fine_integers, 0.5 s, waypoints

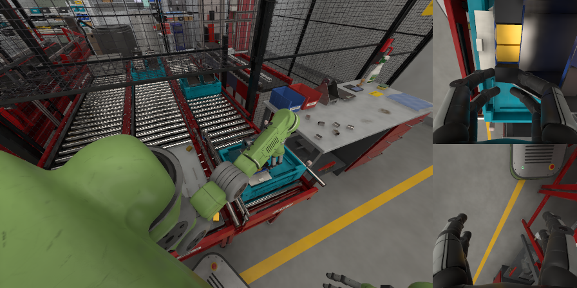R 354 -292 97, 0 0 -100, 0 100 0, 126, tips 18 -74 147, 18 74 147, -18 74 147, -18 -74 147. L 587 166 194, 0 1 -100, 43 90 1, 31, tips 18 23 146, 18 -24 147, -18 -16 145, -18 18 145. Base. Head 43 46. Camera 92 55 771, 51 48 -72, 68 -73 0
35434,-29226,9727,0,-31399,-16,12610,1842,-7383,14667,1842,7365,14673,-1842,7365,14673,-1842,-7365,14673,58653,16591,19384,6969,30606,151,3082,1840,2257,14635,1842,-2425,14655,-1842,-1575,14473,-1842,1755,14488,0,0,0,7503,7990

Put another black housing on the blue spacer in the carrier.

35442,-29233,9722,0,-31403,-6,12610,1842,-7381,14669,1842,7362,14675,-1842,7362,14675,-1842,-7362,14675,58666,16641,17732,6957,30602,164,1591,1837,1834,14531,1742,-1725,14505,-1842,-1566,14478,-1842,1812,14484,4,11,1,7501,7990
